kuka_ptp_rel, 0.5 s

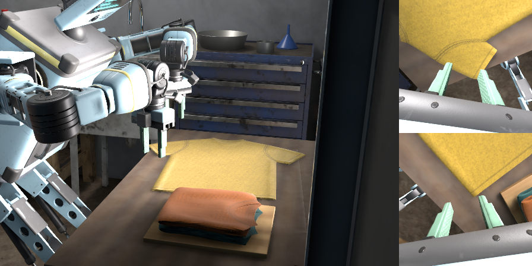R joints 123 46 -83 118 94 -97 5, 448 -186 104, 0 0 -100, 93 -37 0, 47. L joints 137 32 -96 119 102 -86 47, 418 101 114, 0 0 -100, -63 -78 -1, 47. Torso joints 332. Base. Camera 863 -1347 575, -23 92 -32, 97 24 1

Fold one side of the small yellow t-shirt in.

R: PTP_REL {A1 -3.48, A2 -0.10, A3 -2.89, A4 -2.84, A5 -4.51, A6 3.50, A7 -19.48}
R: GRIP(44.0)
L: PTP_REL {A1 -3.34, A2 -2.45, A3 -3.84, A4 3.14, A5 -5.57, A6 4.30, A7 -3.12}
L: GRIP(43.9)
SET_torso({t1 1.6})
